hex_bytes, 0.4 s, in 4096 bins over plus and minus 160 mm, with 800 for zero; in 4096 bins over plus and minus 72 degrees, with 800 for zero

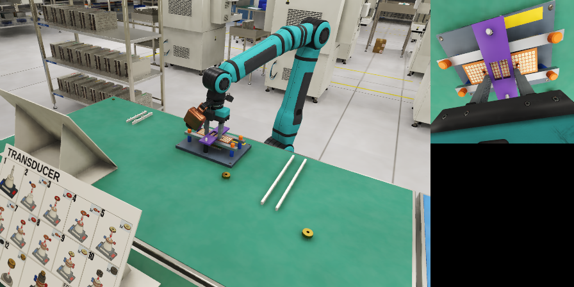R 25 586 1080, -1 100 0, 87 1 -50, 50. Camera 1460, 3 50 86, 100 -6 0

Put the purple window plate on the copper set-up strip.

7FF80180A802803800695
